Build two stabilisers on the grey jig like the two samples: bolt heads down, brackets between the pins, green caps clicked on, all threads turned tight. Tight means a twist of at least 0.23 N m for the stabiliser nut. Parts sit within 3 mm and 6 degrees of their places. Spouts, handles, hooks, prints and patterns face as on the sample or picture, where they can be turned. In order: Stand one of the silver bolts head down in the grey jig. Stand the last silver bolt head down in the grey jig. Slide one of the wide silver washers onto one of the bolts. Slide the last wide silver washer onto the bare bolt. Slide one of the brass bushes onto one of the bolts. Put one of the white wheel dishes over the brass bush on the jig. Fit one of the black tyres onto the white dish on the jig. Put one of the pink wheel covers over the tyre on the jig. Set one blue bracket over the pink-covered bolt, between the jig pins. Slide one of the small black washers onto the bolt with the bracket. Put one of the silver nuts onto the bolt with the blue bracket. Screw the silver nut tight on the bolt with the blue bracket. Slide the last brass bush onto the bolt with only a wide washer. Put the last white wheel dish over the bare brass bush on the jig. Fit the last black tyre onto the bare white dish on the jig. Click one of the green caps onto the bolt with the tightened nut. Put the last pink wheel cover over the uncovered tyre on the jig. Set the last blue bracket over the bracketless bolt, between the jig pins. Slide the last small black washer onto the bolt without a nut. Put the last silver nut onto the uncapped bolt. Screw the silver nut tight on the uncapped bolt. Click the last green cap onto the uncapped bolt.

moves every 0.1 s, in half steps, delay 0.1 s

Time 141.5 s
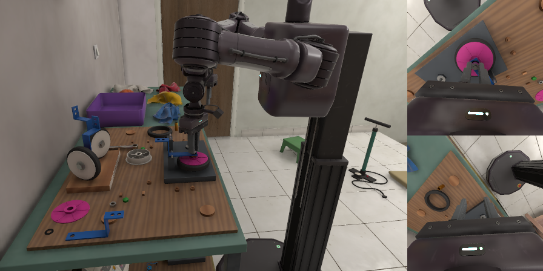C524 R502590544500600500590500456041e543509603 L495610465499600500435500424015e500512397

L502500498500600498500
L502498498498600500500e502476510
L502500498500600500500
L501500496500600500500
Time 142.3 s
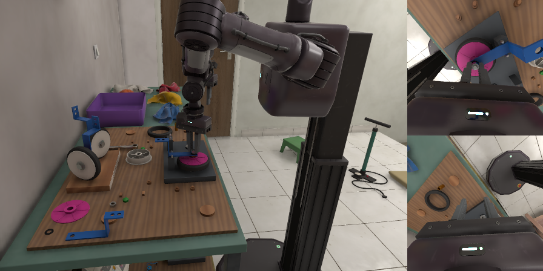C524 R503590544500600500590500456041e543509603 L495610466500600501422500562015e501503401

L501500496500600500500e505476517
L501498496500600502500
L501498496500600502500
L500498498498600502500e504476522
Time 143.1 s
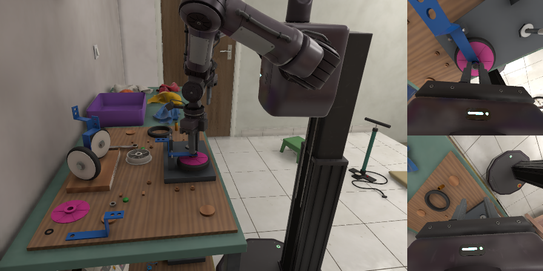C524 R503590544500600500590500456041e543509603 L495610465501600500559499581015e504492408

L500498498500600502500
L500498498500602502500e504492509
L500498498500600502500
L500498498500600502500e501498504
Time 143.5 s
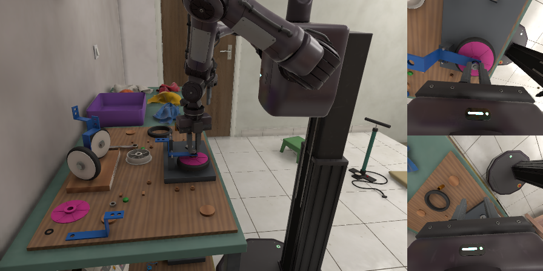C524 R503590544500600500590500456041e543509603 L495610465501600500599500516015e505489411

L502498500500600502500e498502500
L502498500500600500500e496508499
L502498500500598500510
L502498500502580500500e503496504
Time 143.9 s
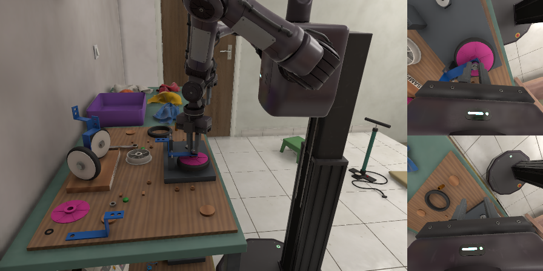C524 R502590543500600500590500456041e543509603 L495610465500600499582499443015e505489411

L502498500500560500500
L502498498500534500500
hold
hold
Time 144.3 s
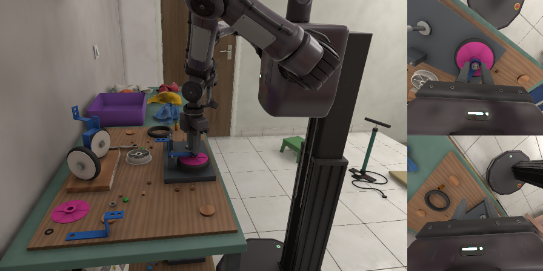C524 R503590544500600500590500456041e543509603 L495610465500600499556499417025e506488412

hold
hold
hold
L504500499500470502500
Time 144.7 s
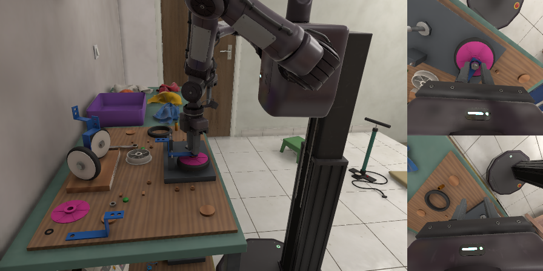C524 R502590544500600500590500456041e543509603 L495610465500600500556499417025e506488412

L502500500500440502500
L502500498500418500500
L502498498502402500500
L502498498500396500500e490524481
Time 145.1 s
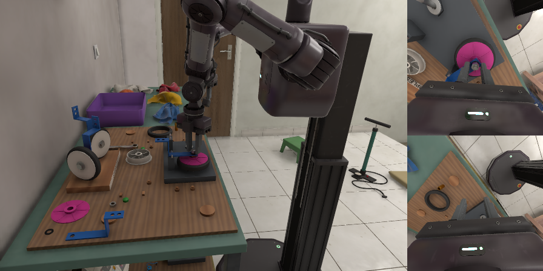C524 R502590544500600500590500456041e543509603 L495610465500600500593500463025e504493408

L504500497500394500500
L504500499500394500500
L502498500500394500500e493524487
L502498498500396502500
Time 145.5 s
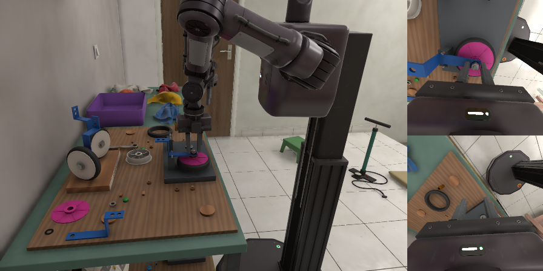C524 R502590544500600500590500456041e543509603 L495610465500600500591500542025e502498404

L504500497500396500500
L504500497500394500500
L502500498500394500500e495520493
L502498500500394500500
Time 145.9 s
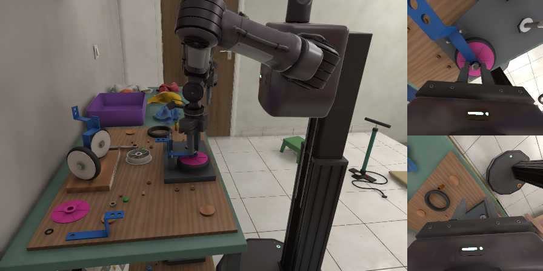C524 R502590543500600500590500456041e543509603 L495610465500600500533500595025e501504401

L502498500500396500500
L502500500500396500500
L502500498500394500500e497522493
L502500498500394500500
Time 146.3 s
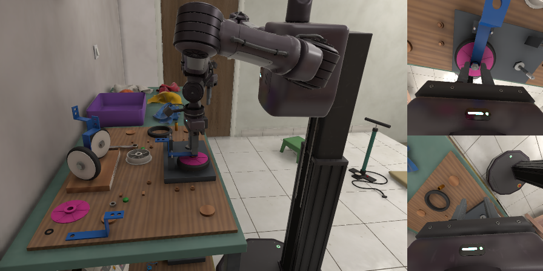C524 R502590544500600500590500456041e543509603 L495610465500600500454500589025e500509399

L502498498500394500500
L502498498498394500500
L502500498498396500500e498502500
L504500499500396500500e501490504
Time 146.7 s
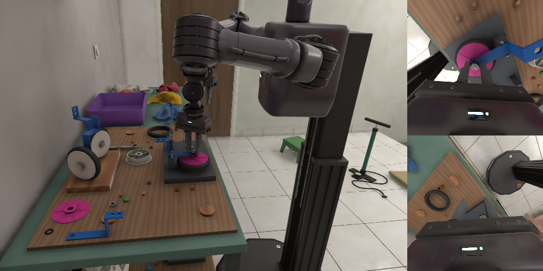C524 R502590543500600500590500456041e543509603 L495610465500600500404500529025e500512398

L504498499500394500500
L504498497500394500500e500500500
L502500498500394500500e500492500
L502500498500396500500
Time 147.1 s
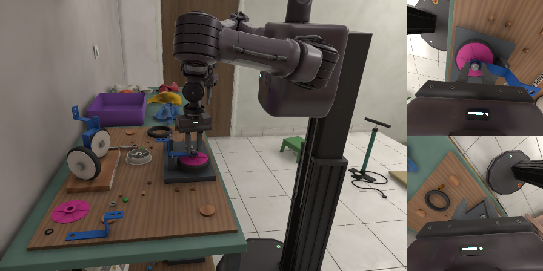C524 R502590544500600500590500456041e543509603 L495610465500600500413500450025e500512398

L502500498500398500500e498518498
L502498500500414500500
L502498498500436502474
L502500498500460502500
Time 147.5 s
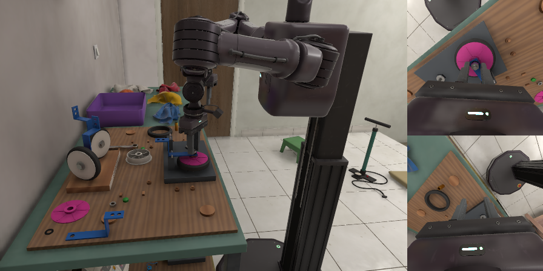C524 R502590544500600500590500456041e543509603 L495610465500600500456500410025e500514397

L504498497500480500500
L502498500500492500500
hold
hold
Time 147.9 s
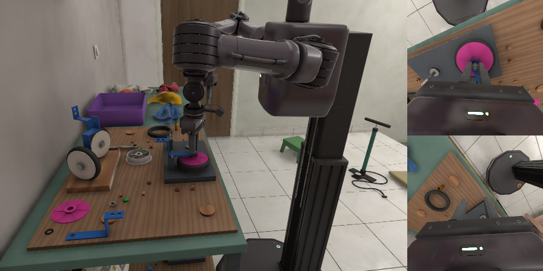C524 R502590544500600500590500456041e543509603 L495610465500600500470499405015e500516397

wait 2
L502500498502530500500
L502500498502562500500e503484504
L502500498500584500500
L504500499500598500500
